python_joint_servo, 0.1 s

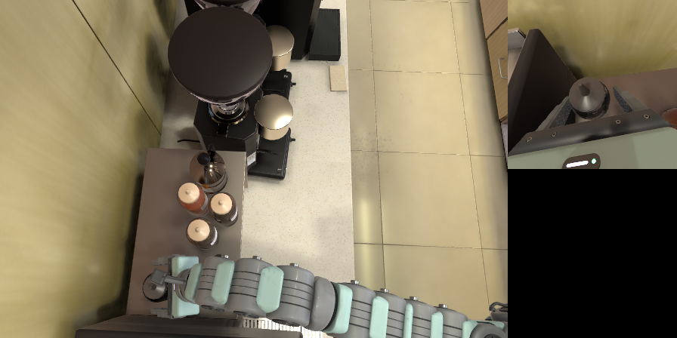R joints -15 34 13 3 6 -25 162, 961 -44 517, 61 5 -79, 9 -100 0, 92. Torso joints 542. Base. Camera 746 -72 1398, 1 -28 -96, -100 -3 0
arm.servo_j([-0.253, 0.599, 0.233, 0.047, 0.100, -0.444, 2.822])
arm.gripper.move(0.092)
torso.move(0.542)
base.move(0.000, 0.000, 0.000)

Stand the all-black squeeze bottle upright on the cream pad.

arm.servo_j([-0.267, 0.592, 0.243, 0.057, 0.110, -0.448, 2.818])
arm.gripper.move(0.056)
